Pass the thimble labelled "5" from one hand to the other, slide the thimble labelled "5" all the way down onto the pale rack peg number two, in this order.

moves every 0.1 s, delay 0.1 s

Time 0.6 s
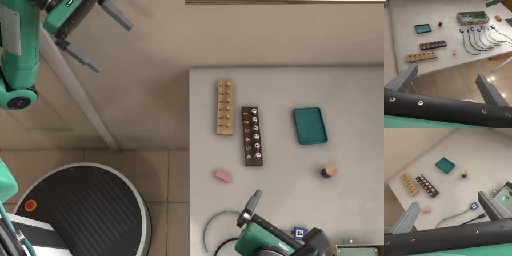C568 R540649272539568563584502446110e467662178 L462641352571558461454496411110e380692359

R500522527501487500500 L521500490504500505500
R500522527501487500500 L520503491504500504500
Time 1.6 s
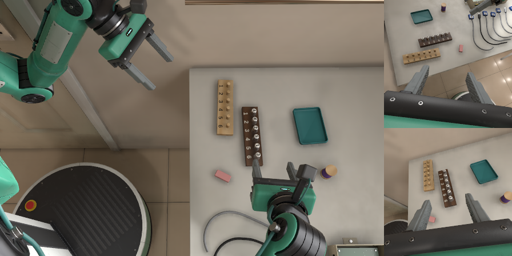C568 R542675302502564577600502495065e483663189 L484654344559574468453499412060e394686360

R500522526501486499500 L512532497502500502500
R500522526501487499500e514511531 L512535496501500502500
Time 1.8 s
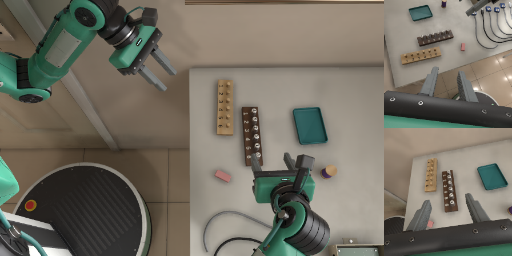C568 R542681308494563577600502506065e486665195 L487661343557576469453500412036e392687361

R500522526501487500500e513512533 L511538497501500502500
R500522526501486500500e513510534 L510541498501500502500
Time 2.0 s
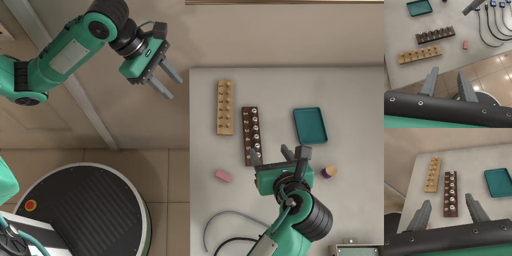C568 R543686313486563577599501517065e489668201 L491669342556577470453500412036e390688360

R501521525501487499500 L508544498501500501500
R500520524501488499500 L507545499501500500500e486508484
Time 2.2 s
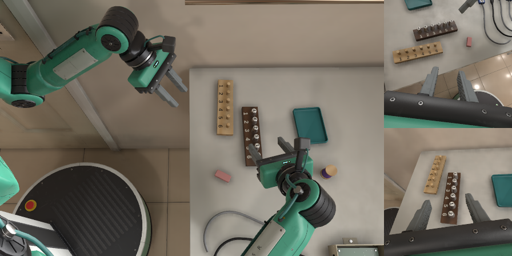C568 R543691319478562575596501527065e492670208 L493678341555578470453499412036e388689359

R499516519501490499500 L505538499e490507479
R499511512500493499500 L503525499500500500500e495504486
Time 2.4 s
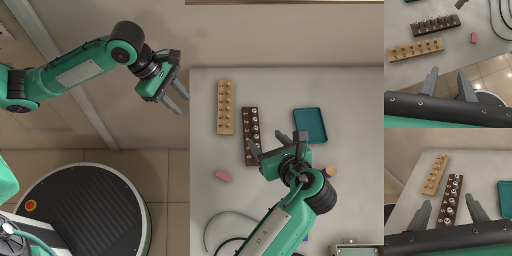C568 R543695324472561574593500536065e495671215 L495689341554579471453500412036e384691356

R499505506500496500500 L501513499
R499501502
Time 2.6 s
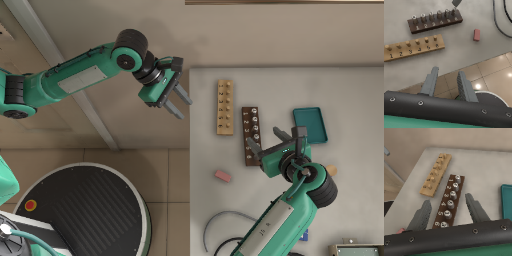C568 R544698326468561572592500540065e496672220 L496693341554579470453500412036e383692352

hold
hold
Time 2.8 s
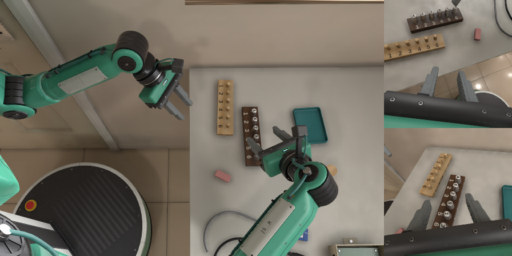C568 R544698327468561572591500541065e496672221 L496694341554579471453500412036e382692352

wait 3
R498498500 L498498500
hold
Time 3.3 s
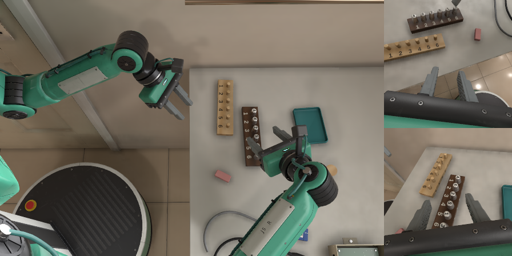C568 R544698327468561572591500540065e496672221 L496694341554579471453500412036e382692352

R499498500
hold
hold
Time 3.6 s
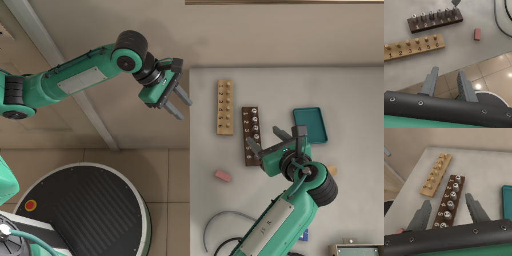C568 R544698327468561572591500540065e496672221 L496693341554579471453500412036e382692352

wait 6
Le500498515
Le499496528
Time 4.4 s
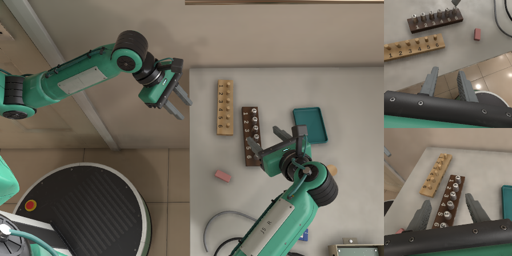C568 R544698327468561572591500540065e496672221 L496693341554579471453500412036e382692352

Le499495527
L498499501
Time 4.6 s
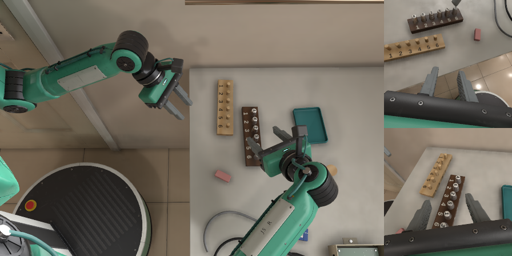C568 R544698327468561572591500540065e496672221 L496693341554579471453500412036e382692358

hold
hold
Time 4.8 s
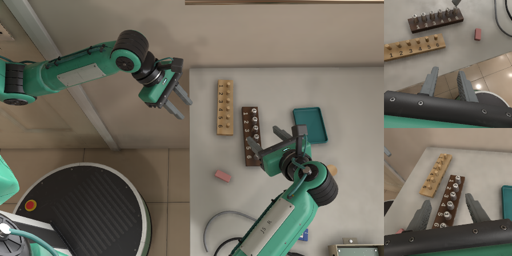C568 R544697327468561572591500540065e496672221 L496693341554579471453500412036e381691361

hold
hold
